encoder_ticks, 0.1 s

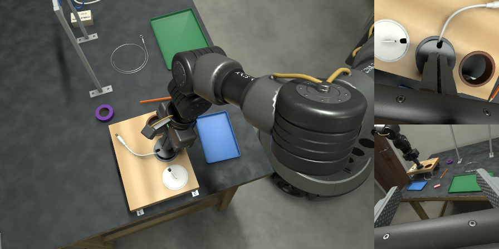R joints 48 54 -33 141 -35 -1 -82, 424 -97 292, 28 96 -7, 95 -28 -14, 110. L joints -21 118 2 112 -60 -3 0, 415 616 112, 18 28 -94, 85 -53 0, 2. Torso joints 626. Camera 203 814 843, 25 -34 -91, -84 -54 -2
2597,2659,1673,3649,1649,2036,1119,110,1807,3389,2068,3324,1361,2011,2047,2,626

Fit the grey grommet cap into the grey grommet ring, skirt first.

2596,2659,1673,3649,1649,2036,1119,110,1792,3383,2070,3317,1371,2001,2043,0,626
